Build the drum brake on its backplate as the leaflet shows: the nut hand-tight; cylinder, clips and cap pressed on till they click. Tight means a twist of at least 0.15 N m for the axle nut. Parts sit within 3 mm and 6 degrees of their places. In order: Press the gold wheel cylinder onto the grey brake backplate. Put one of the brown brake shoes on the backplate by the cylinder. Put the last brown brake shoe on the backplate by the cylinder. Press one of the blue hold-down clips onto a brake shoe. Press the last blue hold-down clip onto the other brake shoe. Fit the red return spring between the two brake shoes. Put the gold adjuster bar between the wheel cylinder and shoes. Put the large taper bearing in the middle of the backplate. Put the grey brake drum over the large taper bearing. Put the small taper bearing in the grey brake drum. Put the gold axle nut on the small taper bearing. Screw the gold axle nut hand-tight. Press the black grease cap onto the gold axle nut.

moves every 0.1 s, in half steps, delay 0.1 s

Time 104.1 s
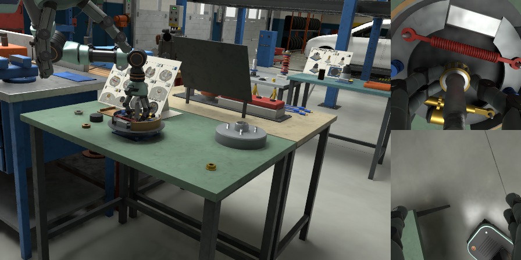C518 R453522405542590486427525436126t500425646i512574647m488574647e375440361 L447605597501600501409501541034t500526645i512476646m488474647e367541590

Lt500503500i500497500m500497500
Lt500504500i500496500m500496500
Lt500505500i500494500m500496500
hold
Lt500502500m500498500
hold
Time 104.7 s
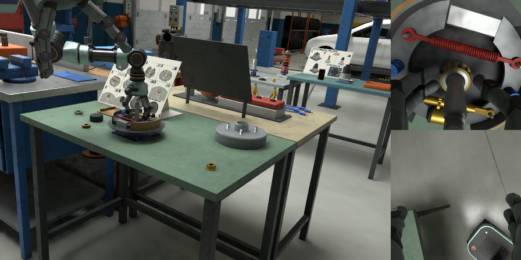C518 R453522405542590486427525436126t500425646i512574647m488574647e375440361 L447604597501600501409501541045t500532645i512470647m488470647e367541590

L497494501
L497470501
L497442501
L498424499
L498422499
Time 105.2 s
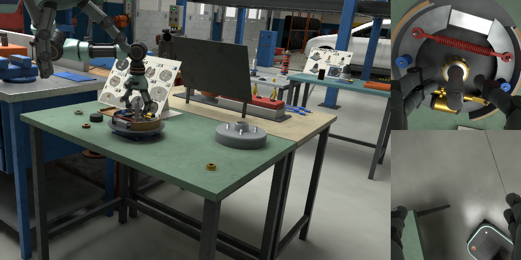C518 R453522405542590486427525436126t500425646i512574647m488574647e375440361 L447596597502600501409501541047t500533645i512468647m488468647e367539592

L498432499
L497446501
L499470502
hold
hold
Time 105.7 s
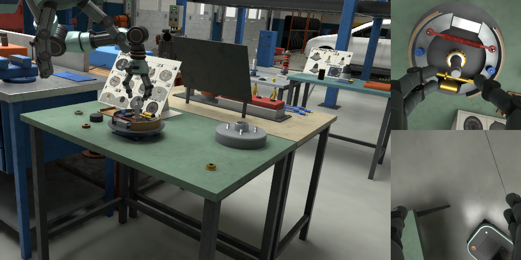C518 R453522405542590486427525436126t500425646i512574647m488574647e375440361 L448583597502600501409501541047t500533645i512468647m488468647e367536598

hold
L475486499t500509500i500492500m500491500
L451470500t500517500i500483500m500483500
L432458499t500524500i500476500m500476500
L422454500t500527500i500473500m500473500
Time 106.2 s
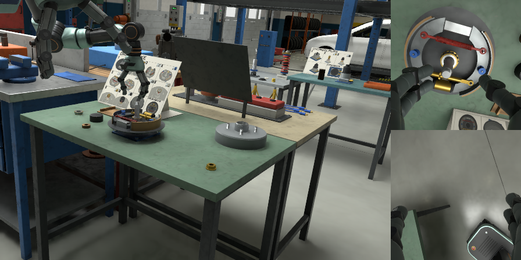C518 R453522405542590486427525436126t500425646i512574647m488574647e375440361 L441579597502600501409501541068t500543646i512458647m488458647e363533603

L426456499498500499500t500529500i500472500m500472500
L437462499t500519500m500480499
L451470500i500489499
L467478499t500503499
L473482497
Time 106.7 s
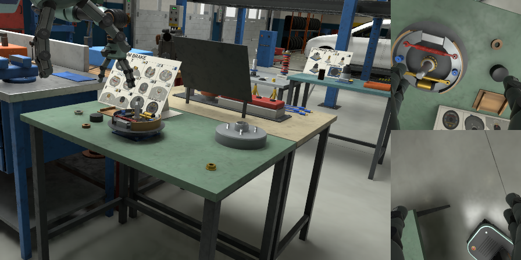C518 R453522405542590486427525436126t500425646i512574647m488574647e375440361 L426570597502600502409501541126t500574646i512427647m488427647e351504626

L482488496
hold
hold
hold
hold
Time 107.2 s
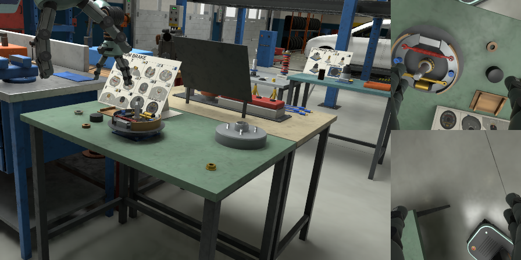C518 R453522405542590486427525436126t500425646i512574647m488574647e375440361 L423568596502600501409501541126t500576645i512426647m488427646e356484633

hold
B502500502
B509501507
B518502515
B529503523
